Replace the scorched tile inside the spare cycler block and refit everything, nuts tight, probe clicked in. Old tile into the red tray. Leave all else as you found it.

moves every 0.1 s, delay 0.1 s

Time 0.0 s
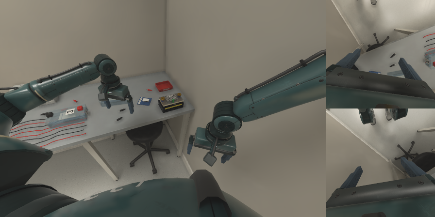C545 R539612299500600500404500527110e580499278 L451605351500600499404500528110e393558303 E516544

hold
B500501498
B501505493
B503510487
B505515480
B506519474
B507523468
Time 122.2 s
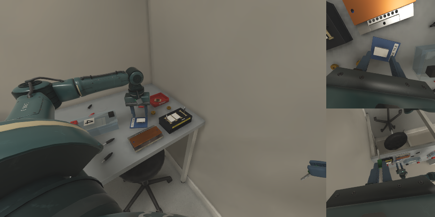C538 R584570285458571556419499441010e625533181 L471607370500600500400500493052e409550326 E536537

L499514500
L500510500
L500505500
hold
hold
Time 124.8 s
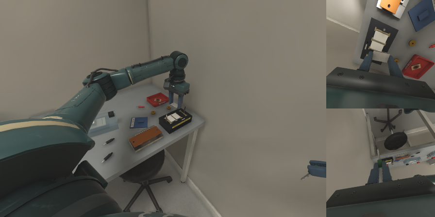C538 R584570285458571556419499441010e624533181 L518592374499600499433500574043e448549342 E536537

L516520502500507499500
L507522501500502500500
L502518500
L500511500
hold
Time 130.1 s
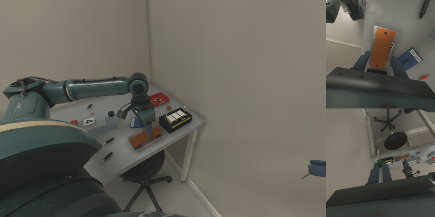C538 R584569285458571556419499441010e624533181 L481602341501600500442501581061e407548325 E536537

hold
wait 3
L500509501501501500500
L501518501
L501520500
L501516500
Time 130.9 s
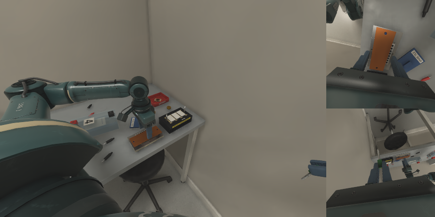C538 R584569285458571556419499441010e625533181 L481606341500600500443500582061e407549325 E536537

L500509500
hold
hold
L500500501500500500479
hold
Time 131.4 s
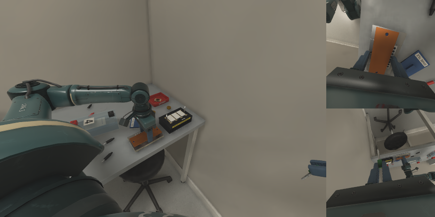C538 R584569285458571556419499441010e625533181 L481610341500600500443500582061e407550325 E536537

L500500500
hold
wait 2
L500491500
L500479500
L503464502
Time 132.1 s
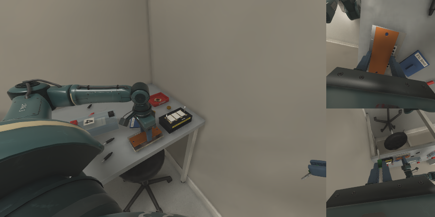C538 R584569285458571556419499441010e625533181 L481609341500600500443500582051e407549325 E536537

L508455506
L519458515e522492517
L530468523e533496523
L538482530e541500525
L542493534
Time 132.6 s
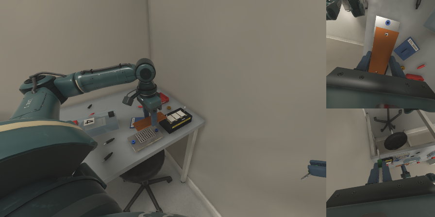C538 R584570285458571556419499441010e625533181 L489590347500600500443500582051e416547331 E536537

L544498535500500500500
L544500535
L538502530
L531504526
L520508517
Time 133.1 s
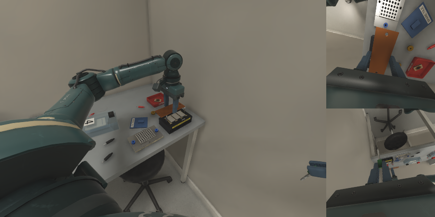C538 R584570285458571556419499441010e624533181 L511589364500600499442500582051e441549341 E536537

L511510510500499499500
L504508504
hold
hold
L500499500
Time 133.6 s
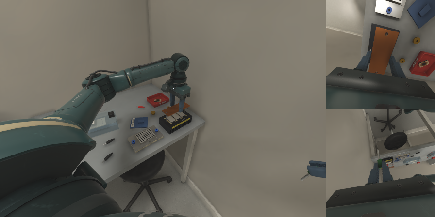C538 R584570285458571556419499441010e625533181 L517593369500600500442501581051e447550342 E536537

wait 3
L500500500
L500502501
L500504501
L500505500
L500505499
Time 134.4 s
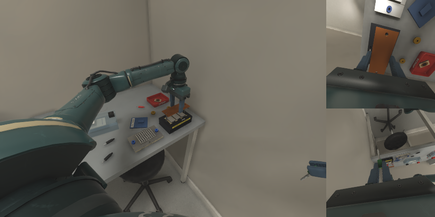C538 R584570285458571556419499441010e625533181 L517594370500600500442500581051e447551342 E536537

L500505500
L500505500
L500505500
L500505500
L500505500
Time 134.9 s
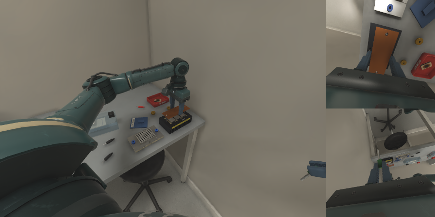C538 R584570285458571556419499441010e625533181 L517598369500600500442501581051e447552342 E536537

L500505500
L500504500e499499500
L500504500e499499500
L500504500
L500505500
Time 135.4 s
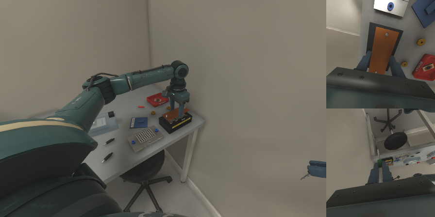C538 R584570285458571556419499441010e625533181 L517600370500600500442500581051e447552342 E536537

L500505500
L500505500
L500505500
L500505500
L500504500
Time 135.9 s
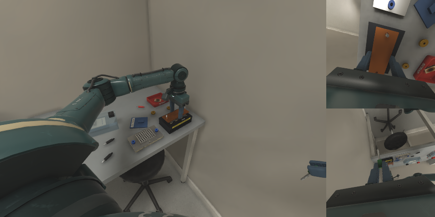C538 R584570285458571556419499441010e625533181 L517603370500600500442501581051e447554341 E536537

L500504500
L500505500
L500505500
L500499500
hold
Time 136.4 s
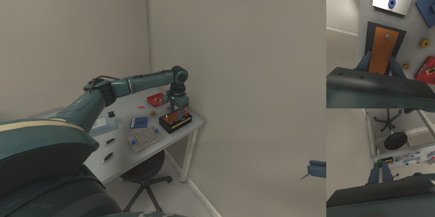C538 R584570285458571556419499441010e625533181 L517605370500600500442500581051e447555342 E536537

hold
hold
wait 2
L500500500500500500510
hold
hold
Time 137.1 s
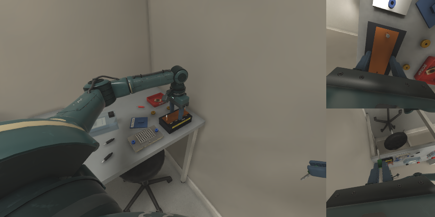C538 R584570285458571556419499441010e625533181 L517605370501600500442500581058e447555341 E536537

hold
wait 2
L500491499
L499481499
L498470498
L494466496
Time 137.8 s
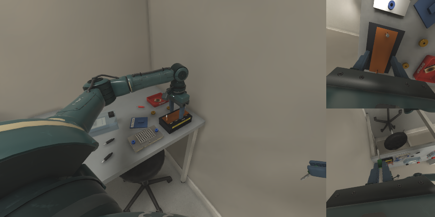C538 R584570285458571556419499441010e625533181 L517601369500600500442501581061e447553341 E536537

L484473488
L473484480500501501500
L464494474
L459498470500500500503
L457500468e451495482
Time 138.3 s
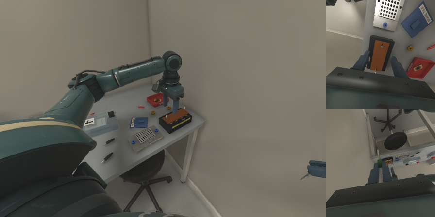C538 R584570285458571556419499441010e625533181 L506590362500600500443500582061e436550340 E536537

L456501467500500501500
L460506470
L464512473
L474520480
L482527487
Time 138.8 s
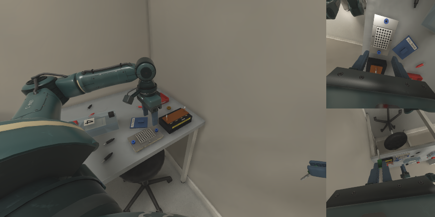C538 R584570285458571556419499441010e625533181 L485592346500600501442499582064e412547329 E536537

L491527494
L497521498
L500511500
L500504500
hold
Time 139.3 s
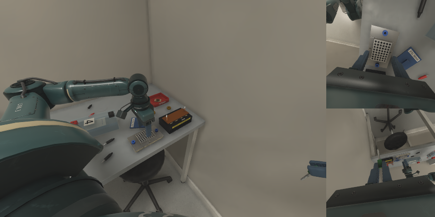C538 R584570285458571556419499441010e625533181 L480603342500600500442500582064e407548324 E536537

L500500500
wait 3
L500507500
L501513501
L501518501
L500518500500499500500
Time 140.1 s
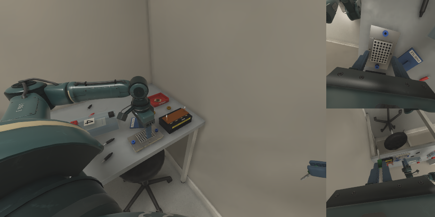C538 R584570285458571556419499441010e625533181 L480606342500600500442500582064e407549325 E536537

L500515500
L500511500
hold
L500502500
hold
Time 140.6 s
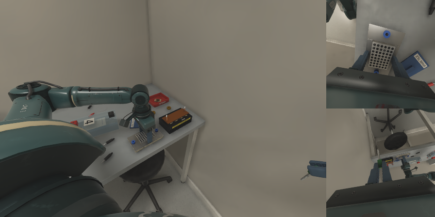C538 R584570285458571556419499441010e625533181 L480613342500600500442500581064e407551325 E536537

L500500500500500500479
hold
hold
hold
hold
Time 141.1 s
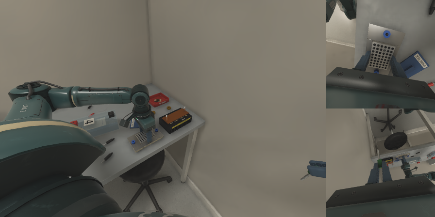C538 R584570285458571556419499441010e625533181 L480613342500600500442500581056e407551325 E536537

hold
L500491500
L500481500
L500465500
L501454500
L507450504
L514453510e516492514
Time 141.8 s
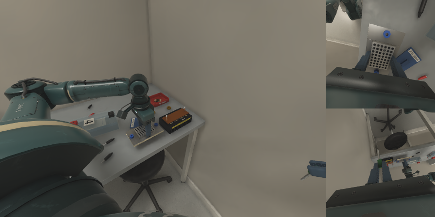C538 R584570285458571556419499441010e625533181 L480601342500600500442500581056e407548325 E536537

L525464519
L535477526
L541489530
L543496531
L542498531
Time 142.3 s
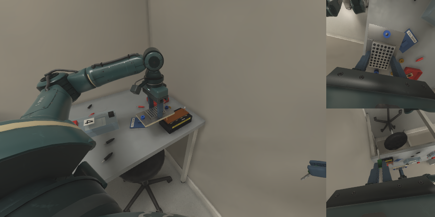C538 R584570285458571556419499441010e624533181 L495585353499600500442500581056e424547335 E536537

L542499530500500499500
L536501526
L528504521
L518507514
L510509508
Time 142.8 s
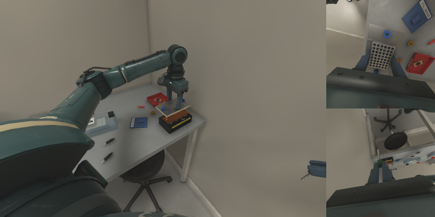C538 R584570285458571556419499441010e624533181 L514586367499600499442500581056e445548342 E536537

L504507503
hold
L500499500
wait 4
L500499500
L500501500
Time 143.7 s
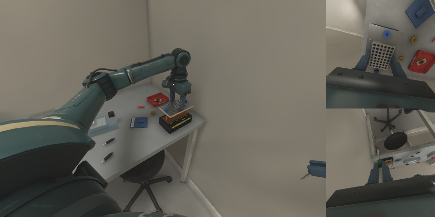C538 R584570285458571556419499441010e624533181 L517589369500600500442500581056e448549342 E536537

L500504500
L500504500
L500504500
L500504500
L500504500
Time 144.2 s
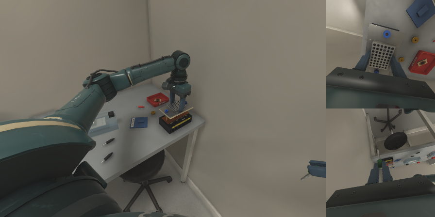C538 R584570285458571556419499441010e624533181 L517591369500600500442500581056e448550342 E536537

L500504500e499499500
L500504500e499498500
L500504500
L500504500
L500504500
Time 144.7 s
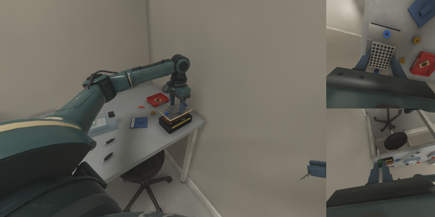C538 R584570285458571556419499441010e625533181 L517595370500600500442500581056e448551342 E536537

L500498500
hold
hold
hold
hold
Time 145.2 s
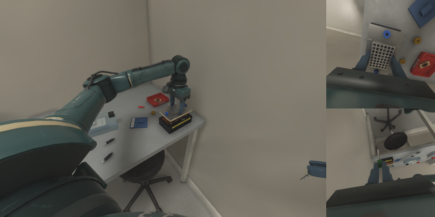C538 R584570285458571556419499441010e625533181 L517595370500600500442500581056e448551342 E536537

hold
L501499500
L501500501
hold
L501500500501499499500
L500499499
L498500498
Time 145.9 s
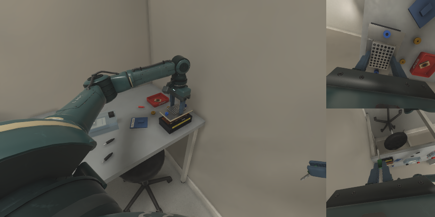C538 R584570285458571556419499441010e625533181 L517595370499600500441500581056e448551342 E536537

hold
hold
L499498500
L500498501
hold
L501497500
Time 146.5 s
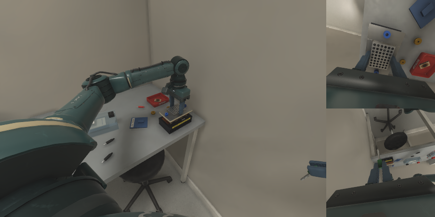C538 R584570285458571556419499441010e625533181 L517596369500600500441500581056e447551342 E536537

hold
hold
hold
L500499500
L500501500
L500503500
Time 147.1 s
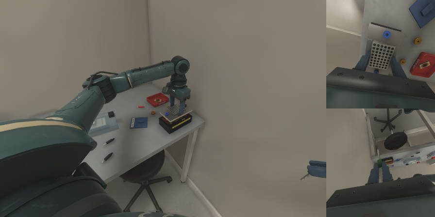C538 R584570285458571556419499441010e625533181 L517596370500600500441500581056e447551342 E536537

L500504500
L500504500
L500504500
L500504500
L500504500
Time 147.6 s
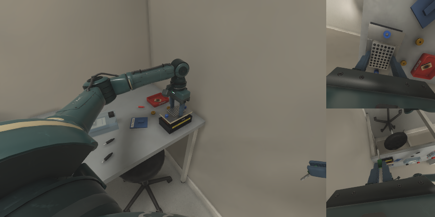C538 R584570285458571556419499441010e625533181 L517599370500600500441500581056e447552342 E536537

L500504500
L500503500
L500498500
hold
hold
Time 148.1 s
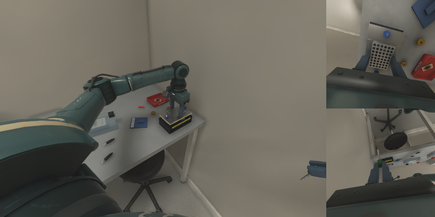C538 R584570285458571556419499441010e624533181 L517600370500600500441500581056e447553341 E536537

hold
hold
hold
L500500500500500500510
hold
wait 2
